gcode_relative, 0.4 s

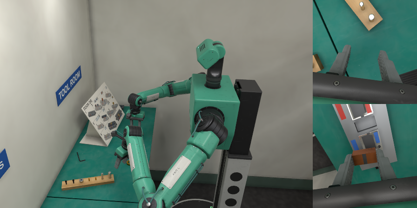R 477 -262 89, -1 -1 -100, 99 -13 -1, 39. L 489 178 154, 33 -5 -94, -50 -85 -13, 49. Base. Camera 247 1253 1071, 6 -88 -46, -100 -8 3

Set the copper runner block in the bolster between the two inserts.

T1 G91 G1 X10.9 Y35.6 Z-25.2 A0.0 B0.0 C7.1 S29.4
T2 G91 G1 X0.1 Y0.8 Z-0.2
